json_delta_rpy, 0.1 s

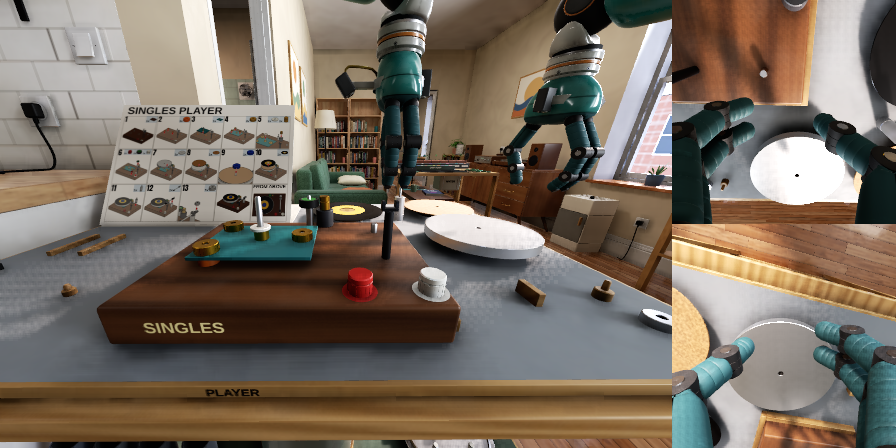R 582 -348 128, 1 1 -100, -96 -29 -1, 50, tips 0 -34 146, 12 33 146, -12 33 147. L 537 -84 141, 0 -1 -100, 100 -3 0, 49, tips 0 34 146, 12 -33 147, -12 -33 147. Base. Head 0 19. Camera 193 0 178, 95 0 -32, 0 -100 0

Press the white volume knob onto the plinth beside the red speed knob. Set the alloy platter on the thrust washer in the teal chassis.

{"base": {"forward": 0.1, "left": -10.4, "turn_left": 0.0}}
